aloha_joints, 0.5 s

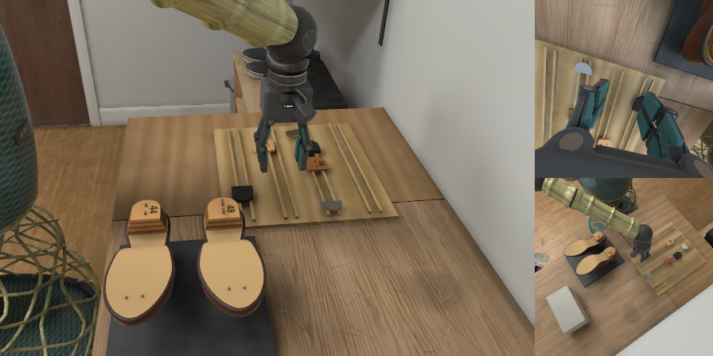R joints 139 21 39 104 -46 -61 129, 713 -82 134, -1 -1 -100, -99 -17 1, 57. Torso joints 442. Base. Camera 694 -889 655, -1 82 -58, 100 3 3
[2.423, 0.370, 0.681, 1.814, -0.804, -1.060, 2.259, 0.51, 0.442, 0.000, 0.000, 0.000]

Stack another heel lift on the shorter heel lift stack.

[2.276, 0.203, 0.730, 1.630, -0.784, -1.030, 2.287, 0.51, 0.443, 0.000, 0.000, 0.000]
